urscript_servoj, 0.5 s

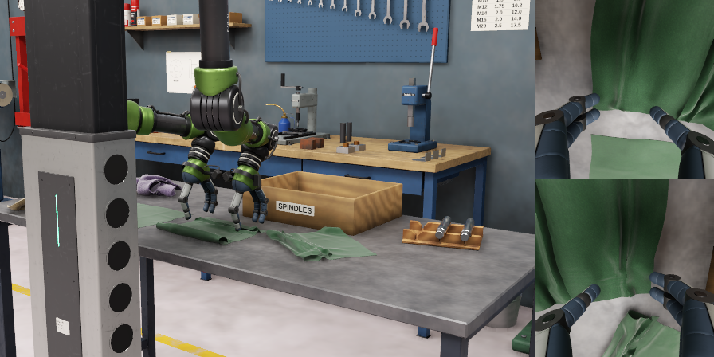R joints -20 -3 84 14 -114 23, 351 -99 34, 7 0 -100, 100 -1 7, 67, tips 0 -43 146, 12 42 147, -12 42 147. L joints -21 -1 81 12 -114 21, 365 95 33, 7 0 -100, -100 2 -7, 68, tips 0 43 145, 12 -42 147, -12 -41 146. Torso joints 839. Base. Camera -1028 -1197 458, 79 59 -17, 60 -80 0
servoj([-0.3557, -0.0601, 1.4657, 0.2367, -1.9923, 0.4005]) # right
rq_move(119) # right
set_thumb([0.000, -0.043, 0.146]) # right
set_index([0.012, 0.042, 0.147]) # right
set_middle([-0.012, 0.042, 0.147]) # right
servoj([-0.3581, -0.0181, 1.4195, 0.2176, -1.9941, 0.3699]) # left
rq_move(118) # left
set_thumb([0.000, 0.043, 0.145]) # left
set_index([0.012, -0.042, 0.147]) # left
set_middle([-0.012, -0.041, 0.146]) # left
set_torso([0.839])
set_base([0.000, 0.000, 0.0000])

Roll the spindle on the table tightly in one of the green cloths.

servoj([-0.3406, -0.0301, 1.3735, 0.2365, -1.9810, 0.3790]) # right
set_thumb([0.000, -0.042, 0.146]) # right
servoj([-0.3527, 0.0396, 1.2946, 0.2286, -1.9720, 0.3591]) # left
set_middle([-0.012, -0.042, 0.146]) # left
set_base([0.000, 0.000, 0.0001])
